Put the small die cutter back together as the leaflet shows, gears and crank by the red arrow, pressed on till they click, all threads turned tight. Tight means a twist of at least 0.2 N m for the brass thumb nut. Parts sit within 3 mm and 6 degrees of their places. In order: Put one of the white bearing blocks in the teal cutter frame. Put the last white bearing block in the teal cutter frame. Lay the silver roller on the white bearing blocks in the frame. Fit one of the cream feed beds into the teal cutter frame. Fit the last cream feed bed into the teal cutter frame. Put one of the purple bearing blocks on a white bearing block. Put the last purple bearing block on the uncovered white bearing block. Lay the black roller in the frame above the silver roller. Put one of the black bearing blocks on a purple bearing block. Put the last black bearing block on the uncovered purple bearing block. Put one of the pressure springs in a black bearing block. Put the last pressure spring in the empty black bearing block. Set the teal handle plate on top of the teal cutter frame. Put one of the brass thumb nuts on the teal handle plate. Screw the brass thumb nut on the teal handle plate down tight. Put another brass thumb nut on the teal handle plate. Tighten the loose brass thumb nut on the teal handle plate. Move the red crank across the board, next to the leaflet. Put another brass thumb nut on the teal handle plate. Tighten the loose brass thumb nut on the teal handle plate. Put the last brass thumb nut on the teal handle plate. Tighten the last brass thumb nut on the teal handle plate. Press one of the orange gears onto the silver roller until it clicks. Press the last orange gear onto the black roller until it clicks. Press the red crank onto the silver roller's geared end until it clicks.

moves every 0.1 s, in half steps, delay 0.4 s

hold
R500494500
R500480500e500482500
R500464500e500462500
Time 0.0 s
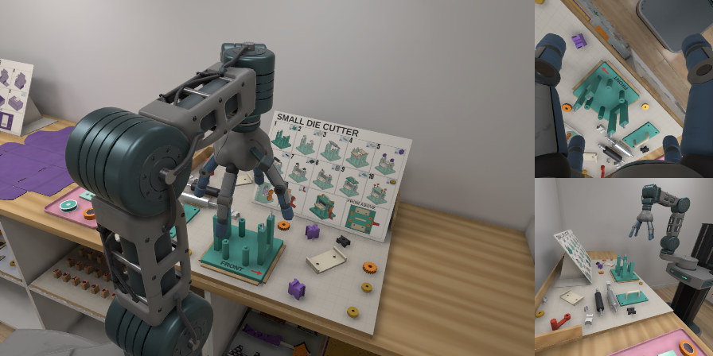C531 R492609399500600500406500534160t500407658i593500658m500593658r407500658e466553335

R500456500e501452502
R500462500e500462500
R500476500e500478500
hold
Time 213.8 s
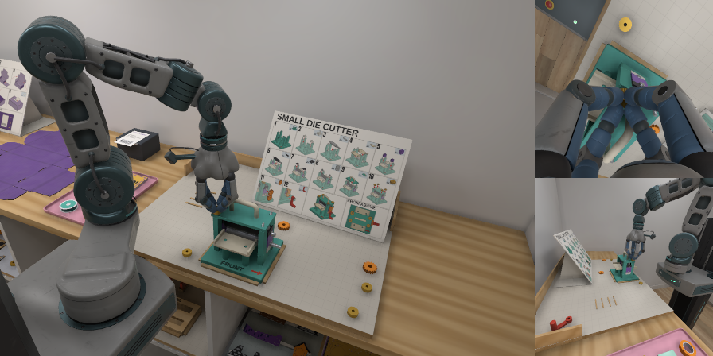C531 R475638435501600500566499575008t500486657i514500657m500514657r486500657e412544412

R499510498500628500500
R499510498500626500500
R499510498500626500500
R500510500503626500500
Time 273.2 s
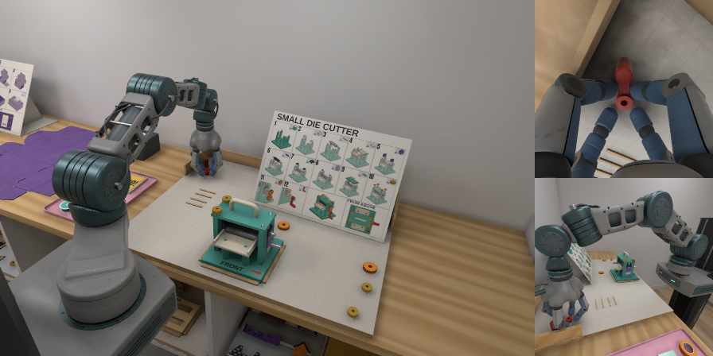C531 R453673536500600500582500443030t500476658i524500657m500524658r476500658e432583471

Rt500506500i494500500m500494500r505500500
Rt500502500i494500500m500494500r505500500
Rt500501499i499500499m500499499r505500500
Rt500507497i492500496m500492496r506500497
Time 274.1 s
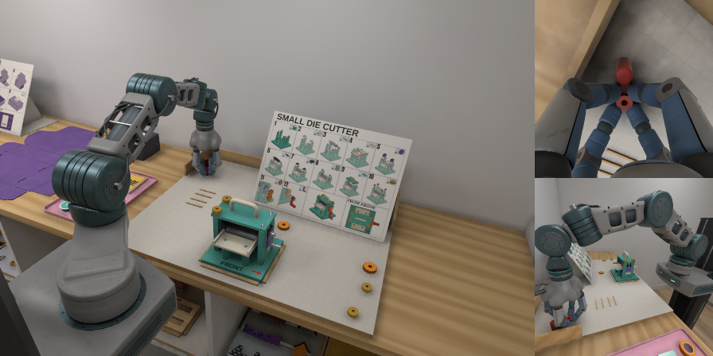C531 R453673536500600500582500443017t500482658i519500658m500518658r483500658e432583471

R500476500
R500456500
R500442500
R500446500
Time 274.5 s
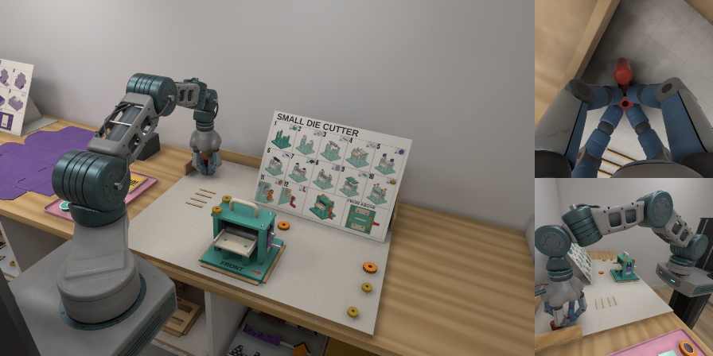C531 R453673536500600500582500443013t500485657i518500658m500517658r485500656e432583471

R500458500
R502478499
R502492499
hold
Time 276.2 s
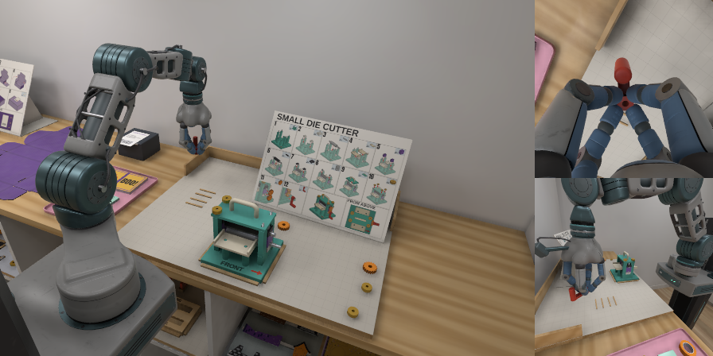C531 R447642520500600501582501443013t500485657i518500658m500517658r486500656e423561453

Ri469501480m502468479r525501484
Ri469501480m502468479r525501484
Ri469501480m502468479r525501484
Ri469501480m502468479r525501484
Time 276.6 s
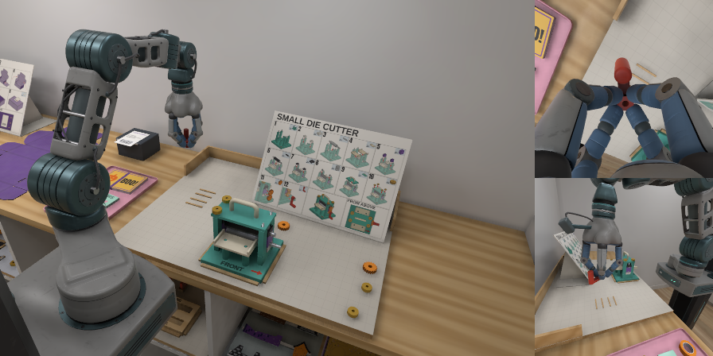C531 R443631509500600501582501443013t500485657i518500658m500517658r486500656e417553442

Rt501519490i469501480m502468479r525501484 B500500502
Rt501519490i469501480m502468479r525501484 B498500507
Rt501519490i469501480m503468479r525502484 B497500514
Rt501519489i469502480m503468479r525502484 B495500522
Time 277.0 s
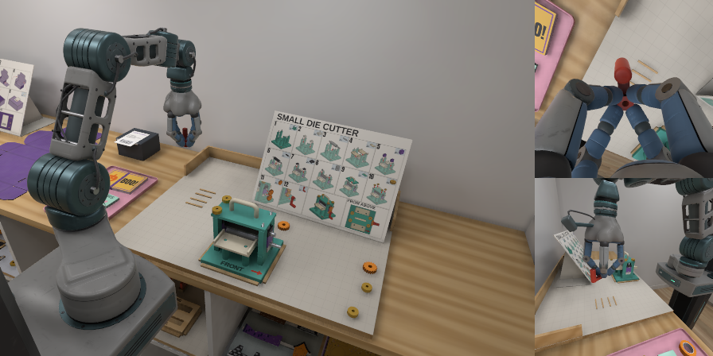C531 R442631508500600500582500443013t500485657i518500658m500517658r486500656e417553441

Rt501519489i469502480m503468479r525502484 B493500530
R497500499t501519489i469502480m503468479r525502484 B491500536
Rt501519489i469502479m503468479r525502484 B490500543
Rt501519489i469502479m503468479r525502484 B489499549
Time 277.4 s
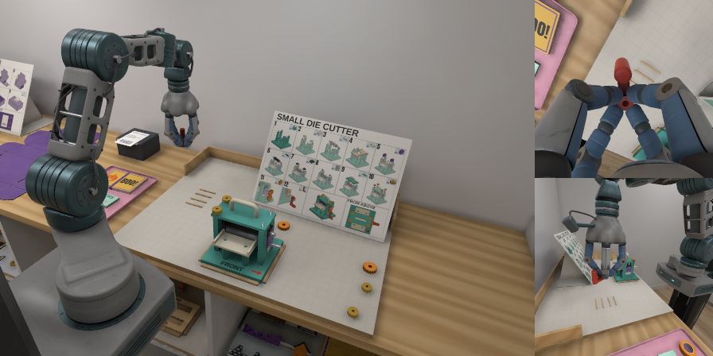C531 R439631508500600500583500444013t500485657i518500658m500517658r486500656e415553441

R500500500500498500500t501519490i469502480m503468479r525502485 B488499555
Ri469502480m503468479r525502484 B486499559
Ri469502480m503468479r525502484 B485499564
R499498498t501518489i469502480m503468479r525502484 B484499569
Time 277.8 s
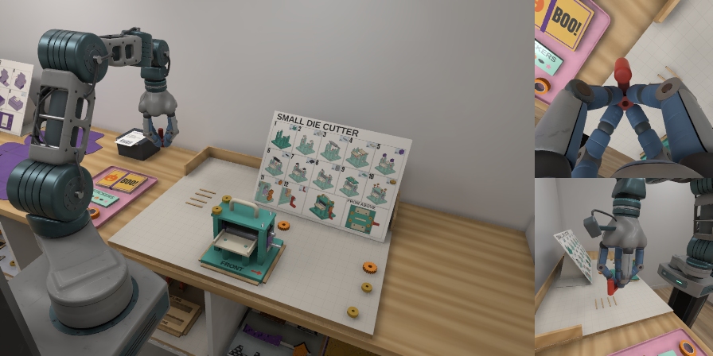C531 R422631505500600500589500454013t500485657i518500658m500517658r486500656e405553436

Rt501518489i469502480m503468479r525502484 B483499573
Rt501518489i469502480m503468479r525502484 B482499577
Rt501518490i469502480m503468479r525502484 B481499579
R500500500t501518490i469502480m503468479r524502484 B481498581
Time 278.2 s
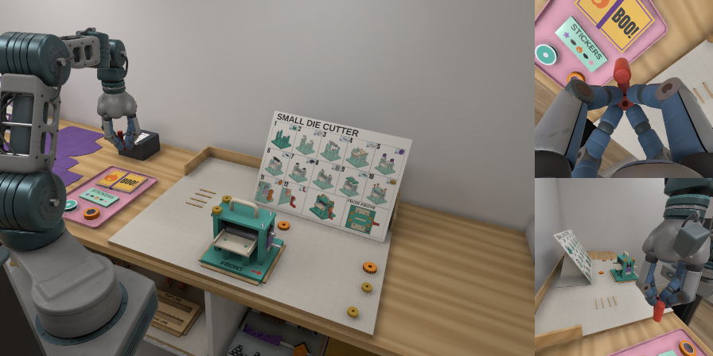C531 R394631498500600500596500471013t500485657i518500657m500517658r485500656e390553427

Rt501518490i469502480m503468479r524502485 B481498583
Rt501518490i469502480m503468479r524502485 B480498583
Rt501518490i469502480m503468479r524502485 B480498582
Rt501518490i469502480m503468479r524502485 B481498581
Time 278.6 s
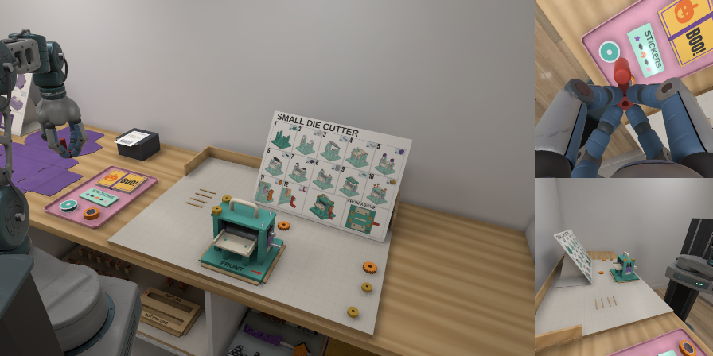C531 R361631480500600500600500494013t500485657i518500657m500517658r485500656e373553410

R500500500t501518490i469502480m503468479r524502485 B481498581
Rt501518491i469502480m503468479r524502485 B481498578
Rt501518491i469502480m503468479r524502485 B482498576
Rt501518490i469502480m503467478r524502485 B483498573
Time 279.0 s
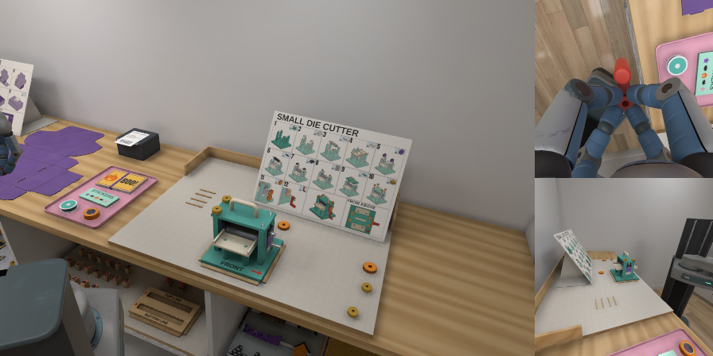C531 R330631453500600500598500519013t500485657i518500657m500517658r485500656e359553389

Rt501518490i469502480m503467478r524502485 B484498569
Rt501518490i469502480m504468478r524502485 B485499564
Rt501518490i469502480m504468479r524502485 B486499559
R501500503t501518490i469502480m504468479r524502485 B488499555
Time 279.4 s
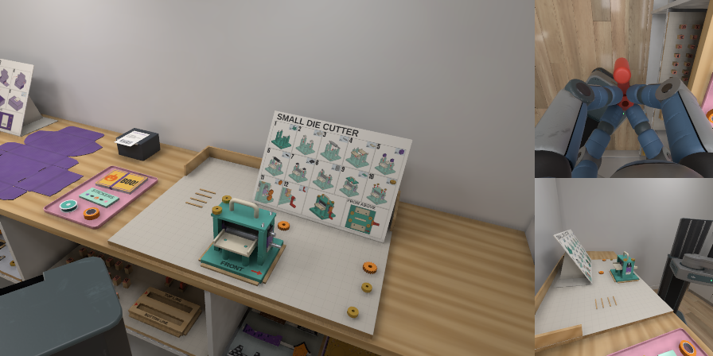C531 R307631420500600500591500542013t500485657i518500657m500517658r485500656e352553365

Rt501518490i469502480m504468479r524502485 B489499550
R500500503t501518490i469502480m504468479r524502485 B490499543
Rt501518490i469502480m504468479r524502485 B492499536
Rt501518490i469502480m504468479r523502486 B494499529
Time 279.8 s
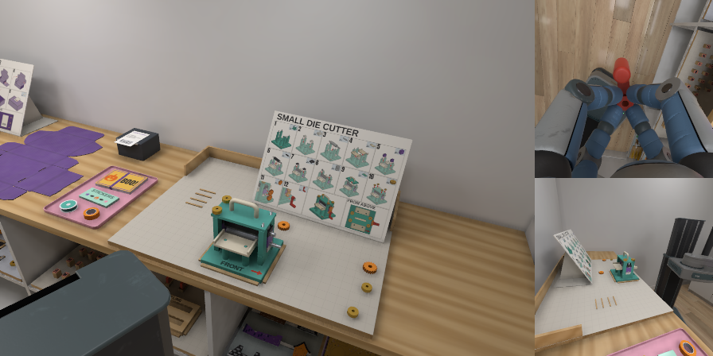C531 R296631390500600500580500559013t500485657i518500657m500517658r485500656e350553345

R500500503t501518490i469502480m504468479r523502486 B495499523
Rt501518490i469502480m504468479r523502486 B496499516
R503500503t501518490i468502479m504468478r523502485 B498499508
R500500503t501518490i468502479m504468478r523502485 B497499500
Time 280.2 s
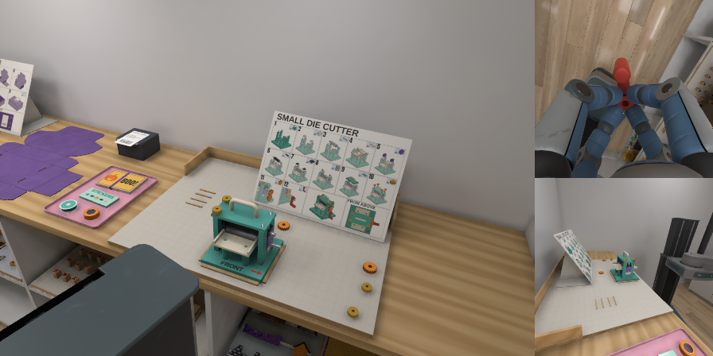C531 R291631369500600500572500570013t500485657i518500657m500517658r485500656e351553332

Rt501518490i469502480m504468479r523502486 B490499491
Rt501518490i469502480m504468479r523502486 B480500481
Rt501518490i469502479m504468478r523502485 B469500468
R503498503500502500500t501518490i468502479m504468479r523502486 B460501457
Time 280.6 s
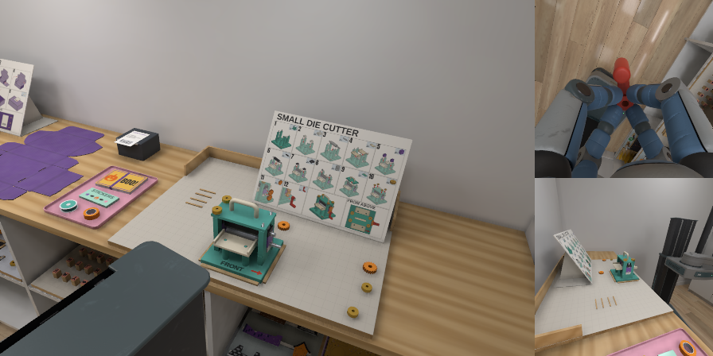C531 R291631362500600500568500573013t500485657i518500657m500517658r485500656e352553327

R503500503t501518490i468502479m504468479r523502486 B452502448
Rt501518490i469502480m504468479r523502486 B445503441
Rt501518490i469502480m504468479r523502486 B439504438
R503498500t501518490i469502479m504468478r523502486 B435505436
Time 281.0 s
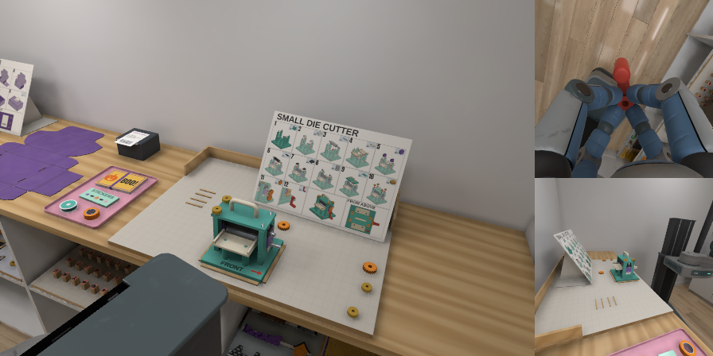C531 R299631362500600500571500571013t500485657i518500657m500517658r485500656e359553325

Rt501518490i468502479m504468478r523503486 B433505435
Rt501518490i468502479m504468478r523503486 B432505436
Rt501518490i469502479m504468478r523503486 B432505437
Rt501518490i469502479m504468478r523503486 B435505440
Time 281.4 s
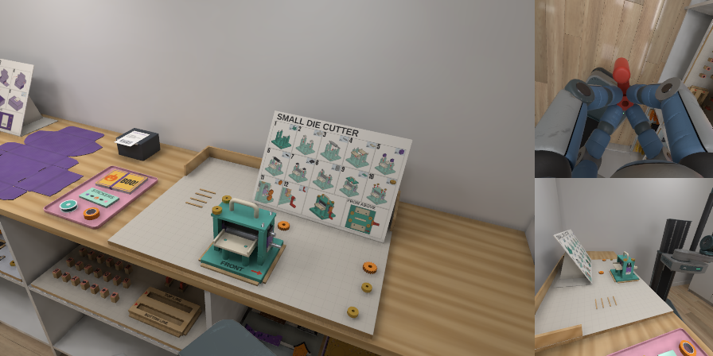C531 R326631369500600500581500558013t500485657i518500657m500517658r485500657e380553323

Rt501518490i469502479m504468478r523503486 B440505445
Rt501518490i469502479m504468478r523503486 B446504453
Rt501518490i469502479m504468478r523503486 B453503461
R498500499t501518490i469502479m504468478r523503486 B461503469
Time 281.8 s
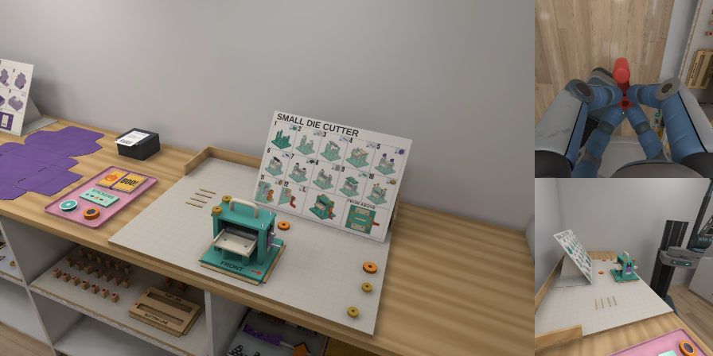C531 R361631370500600500591500542013t500485658i518500657m500517658r485500657e405553315

Rt501518490i469502479m504468478r523503486 B470502476
R498502501t501518490i469502479m504468478r523503486 B481502486
R496502499t501518490i469502479m505468478r522503486 B492502495
Rt501518490i469502479m505468478r522503486 B501502495
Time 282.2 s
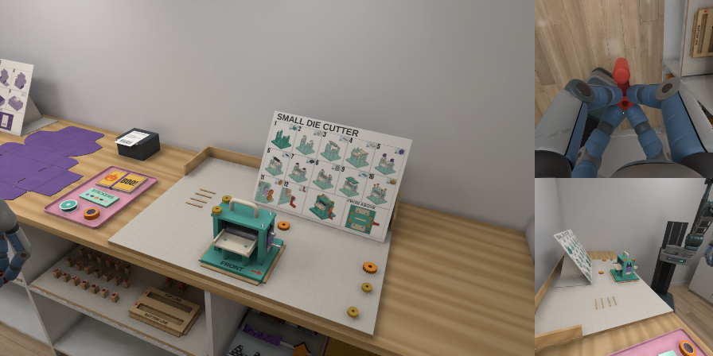C531 R389631366500600500596500527013t500485658i518500657m500517658r485500657e424553305

Rt501518490i469503479m505468478r522503486 B511501486
Rt501518490i469503479m505468478r522503486 B520501471
R501500506500500500500t501518490i469503479m505468478r522503486 B528500456
R503500505t501518490i469503479m505468478r522503486 B536499443
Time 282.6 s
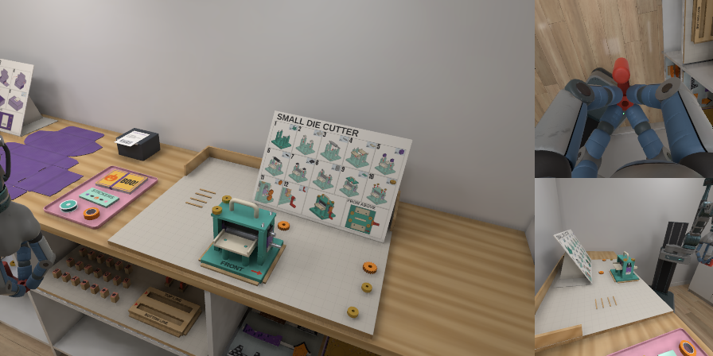C531 R399631363500600500597500522013t500485658i518500657m500517658r485500657e431553300

Rt501518490i469503479m505468478r522503486 B543498435
Rt501518490i469503479m505468478r522503486 B549497428
Rt501517490i469503479m505468478r522503486 B553496422
R502500502t501517490i469503479m505468478r522503486 B557496419
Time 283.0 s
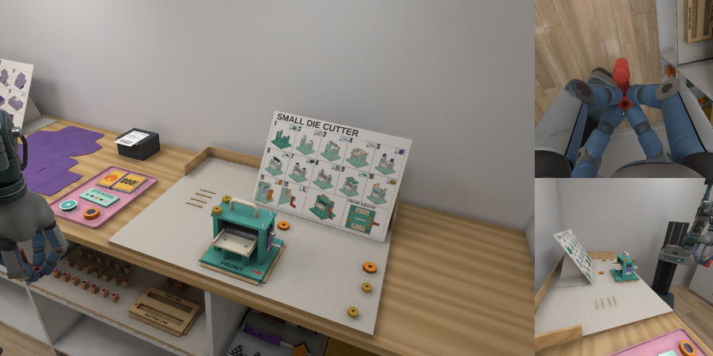C531 R402631375500600500599500517013t500485658i517500657m500517658r485500657e430553310

Rt501518491i469503480m505468479r522503487 B560495417
Rt501518491i469503480m505468479r522503487 B560495416
Rt501518491i469503480m505468479r522503487 B559495417
Rt501518490i468503479m505468478r522503486 B558495422
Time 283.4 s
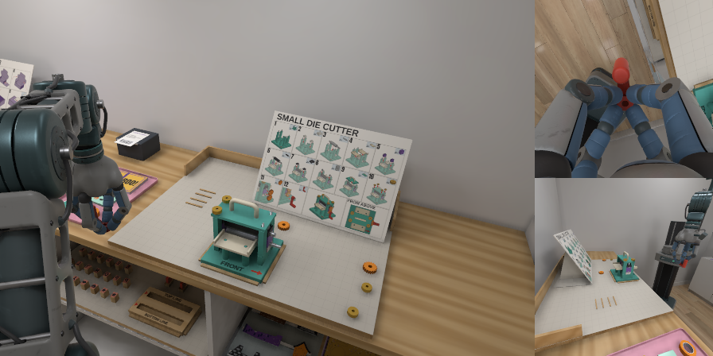C531 R422631410500600500600500498013t500485657i517500657m500517658r485500657e437553340

Rt501518490i468503479m505468478r522503486 B555495427
Rt501518490i469503479m505468478r522503486 B550496434
Rt501518491i469503480m505468479r522503487 B544496443
Rt501518491i469503480m505468479r522503487 B537497453
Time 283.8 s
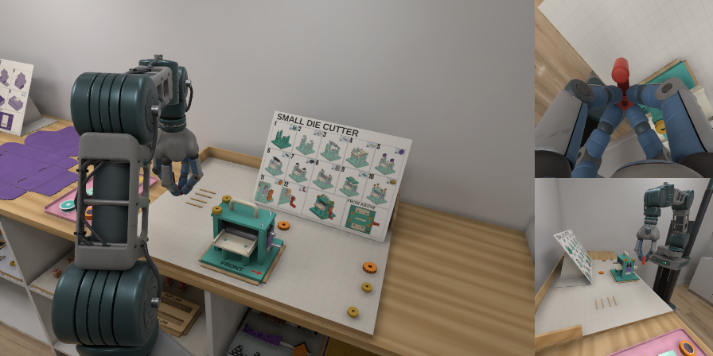C531 R455631447500600500597500474013t500484658i517500657m500516657r485500657e453553376

Rt501518490i468503479m505468478r522503486 B529497464
Rt501518490i468503479m505468479r522503487 B521498476
R496498498t501518490i468503479m505468478r522503487 B512498487
R494498499t501518490i469503480m505468479r522503487
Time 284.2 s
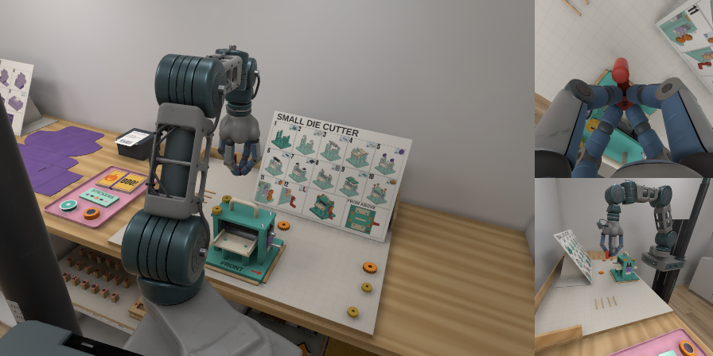C531 R490631471500600500589500455013t500484658i517500657m500516657r485500657e473553402

Rt501518490i469503480m505468479r522503487
Rt501518490i468503479m505468478r522503487
Rt501518490i468503479m505468479r522503487
Rt501518490i469503479m505468478r522503487
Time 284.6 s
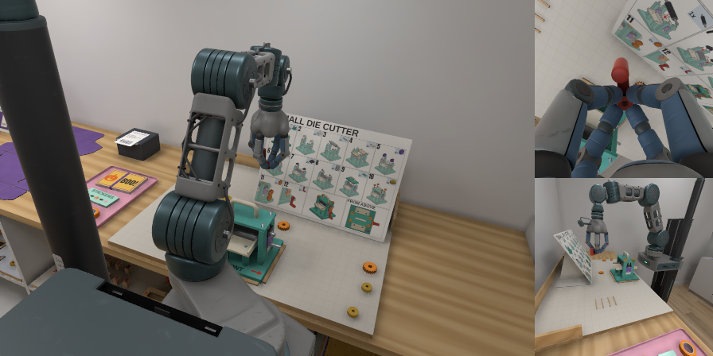C531 R506631480500600500585500447013t500484658i517500657m500516657r485500657e483553412

Rt501518490i469503480m505468479r522503487
Rt501518490i469503479m505468478r522503487
Rt501518490i468503479m505468479r522503487
Rt502518490i468503479m505468478r522503487
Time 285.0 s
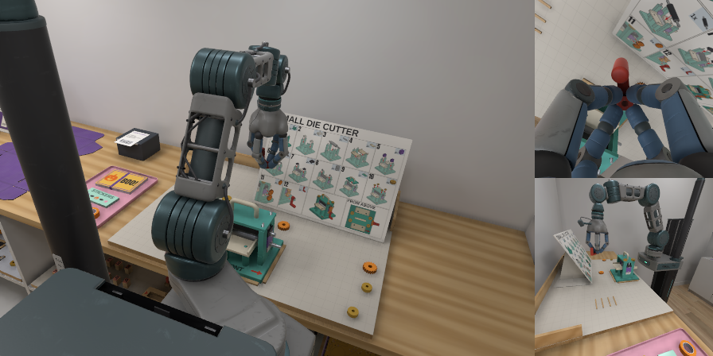C531 R505631480500600500585500447013t500484658i517500657m500516657r485500657e483553412

Rt502518490i469503479m505468478r522503487
R502500499t502518490i469503480m505468479r522503487 B500500500
R512510492500504500500t502518490i469503479m505468478r522503487
R526522481500508500500t502518490i468503479m505468479r522503487
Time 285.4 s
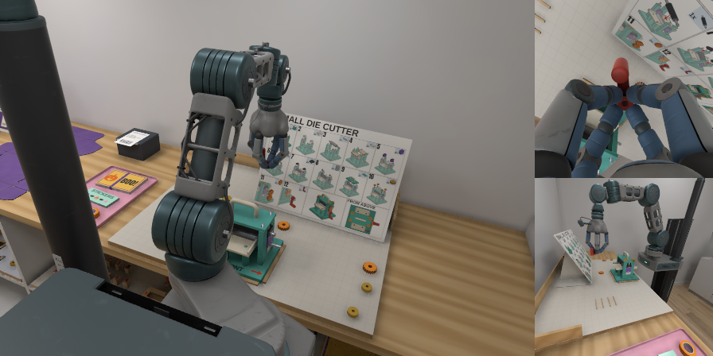C531 R505631479500600500585500447013t500484658i517500657m500516657r485500657e483553412

R545538466501514502500t502518490i468503479m505468479r522503487
R563550454503520501500t502518490i469503479m505468478r521503487
R574560445502524499500t502518490i469503479m505468478r521503487
R578564443502524499500t502518490i468503479m505468479r521503487
R579566442503524501500t502518490i468503479m505468479r521503487
